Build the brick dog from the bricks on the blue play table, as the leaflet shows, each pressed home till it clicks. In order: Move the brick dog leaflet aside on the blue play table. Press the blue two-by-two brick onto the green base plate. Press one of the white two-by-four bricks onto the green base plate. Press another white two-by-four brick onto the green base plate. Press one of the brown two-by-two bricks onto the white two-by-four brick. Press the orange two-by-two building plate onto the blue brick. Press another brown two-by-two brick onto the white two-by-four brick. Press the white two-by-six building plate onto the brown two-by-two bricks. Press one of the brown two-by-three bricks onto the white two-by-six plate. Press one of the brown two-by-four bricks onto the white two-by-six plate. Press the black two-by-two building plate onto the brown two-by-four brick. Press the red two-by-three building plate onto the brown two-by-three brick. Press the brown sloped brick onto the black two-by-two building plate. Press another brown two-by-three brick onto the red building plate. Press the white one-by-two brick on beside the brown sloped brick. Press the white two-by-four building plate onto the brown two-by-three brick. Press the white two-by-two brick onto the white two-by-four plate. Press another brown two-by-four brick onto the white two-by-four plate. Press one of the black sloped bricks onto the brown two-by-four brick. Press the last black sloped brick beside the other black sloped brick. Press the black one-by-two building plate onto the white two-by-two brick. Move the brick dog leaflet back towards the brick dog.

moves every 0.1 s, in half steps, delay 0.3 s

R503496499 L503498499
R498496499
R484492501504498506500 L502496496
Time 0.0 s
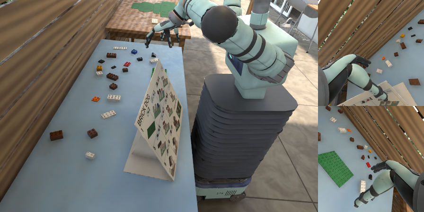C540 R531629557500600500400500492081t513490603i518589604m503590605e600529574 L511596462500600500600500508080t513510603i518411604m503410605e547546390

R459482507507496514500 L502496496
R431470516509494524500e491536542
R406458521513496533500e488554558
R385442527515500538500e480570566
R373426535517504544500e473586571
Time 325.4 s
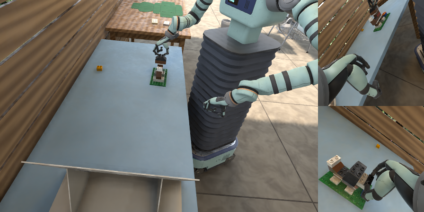C540 R519647538513596477402516511017t513518591i515558591m505538553e570610612 L576655424500600500588500453025t514487591i513434591m505464562e654568403

hold
R502500501t501509496i501491497
R502504501t501511496i502489496
R502506501t501512495i502488495
R502508501
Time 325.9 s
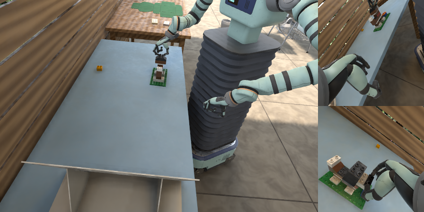C540 R519647538513596477402516511017t513518591i515558591m505538553e571610612 L576655424500600500588500453025t514487591i513434591m505464562e654568403

R500508500
hold
R500506500
hold
hold
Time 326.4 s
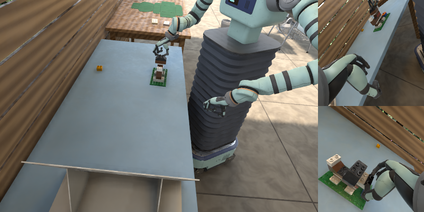C540 R519648538512596477402515511017t514518591i515558590m505538553e571610612 L576655424500600500588500453025t514487591i513434591m505464562e654568403

Ri501488496 Lt500500501i500499502m500500501
Lt500503506i500494508m500499510
Lt501511512i502486513m499490528
Lt501519512i503482511m498466540
Lt499520507i504486506m498449533
Lt499514502m499461518
Li502496499m500477502
Lt499502499i501498499m500489499
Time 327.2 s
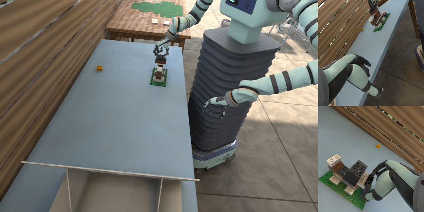C540 R519648538512596477402515511017t513518591i515558590m505538553e571610612 L576655424500600500588500453065t514504604i515415605m503438602e654568403

hold
hold
hold
hold
hold
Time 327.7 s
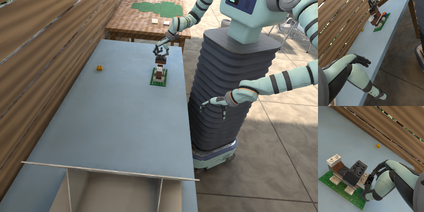C540 R519648538512596477402515511017t513518591i515558590m505538553e571610612 L576655424500600500588500453080t513510603i517411604m503411605e654568403

R501502503i501490497e495496506
R501496503t501505499i501495499e495496506
Rt500499500i500499500e499498502
Ri500501500
Rt500498500i500502500
Rt500497500i500503500
Rt499495500i499504500
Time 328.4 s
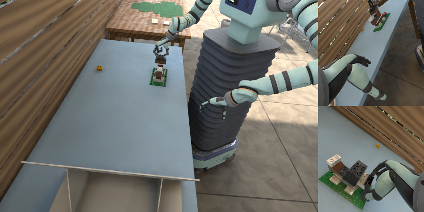C540 R519648538513596477402516511017t513518591i515558591m505538553e570609613 L576655424500600500588500453080t512510603i517411604m503411605e654568403

Rt500495499i499506500m500499504
Rm500500505
Ri499504500m500500505
Rm500500505
R502494501m500500505
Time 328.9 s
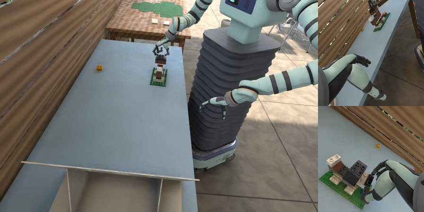C540 R519648538513596477402516511025t513513591i514563591m505537554e570609613 L576655424500600500588500453080t512510603i517411604m503411605e654568403

R502486501m500499504
R498474504t500501500
R486464507502500501500m500500501
R470458512505500503500
R448454522513500506500
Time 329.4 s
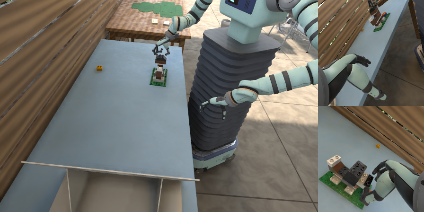C540 R519646538513596477402516511027t513512590i513566591m505537562e570609613 L576655424500600500588500453080t512510603i517411604m503411605e654568403

R429452528519500511500
R423456532523500513500
R425460531522502510500e444480491
R437464525517502510500
R450470521514500509500
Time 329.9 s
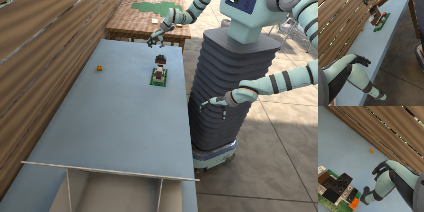C540 R505635544507599488401508512026t513512590i513566591m505537562e560607610 L576655424500600500588500453080t512510603i517411604m503411605e654568403

R468480516
R481488511
R492494507
hold
hold
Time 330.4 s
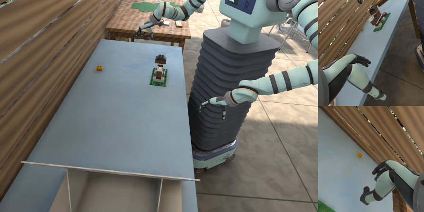C540 R491628549500600500401500513026t513513590i513566591m505537562e551603609 L576655424500600500588500453080t512510603i517411604m503411605e654568403

hold
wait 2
B502503498
B505511492
B509521484
B514531476
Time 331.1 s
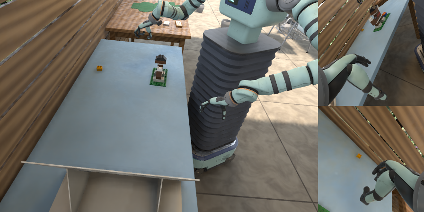C540 R490628550500600499401500513026t513513590i513566591m505537562e551603608 L576655424500600500588500452080t512510603i517411604m503411605e653568403

R502494487 B519539470
B523546465
B526552460
B528556456
B529558455
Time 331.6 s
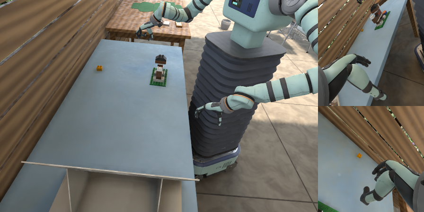C540 R492627542500600499403500523026t513513590i513566591m505537562e558603594 L566655409500600500583500444080t512510603i517411604m503411605e641568380

B529559455
B528558455
B527555458
B524550462
B521543466
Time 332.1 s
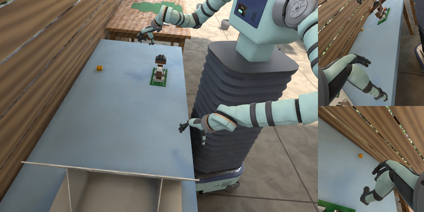C540 R495627528500600500408500539026t513513590i513566591m505537562e569603569 L545655384500600500572500431080t512510603i517411604m503411605e614568344

L503494508 B518536472
B513527479
B508517487
B503508494
hold
